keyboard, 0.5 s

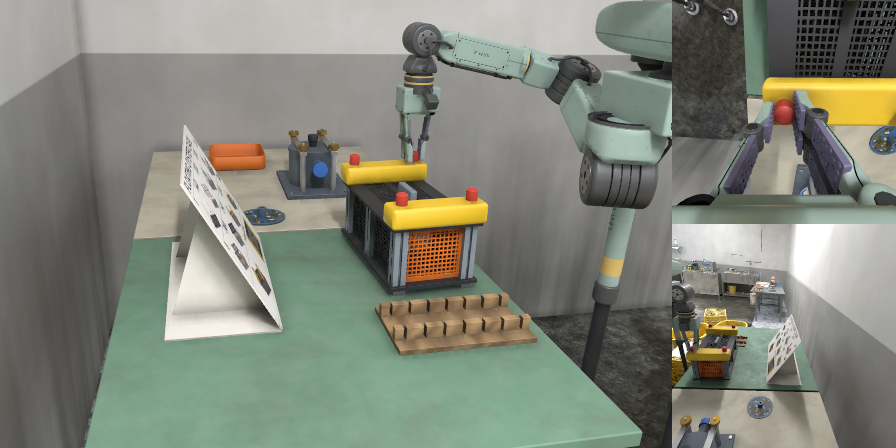R 185 352 1400, 0 100 0, -96 0 -28, 20. Base. Camera 549, 1 35 94, 100 -2 0

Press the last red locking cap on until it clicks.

> r2 w1 x20
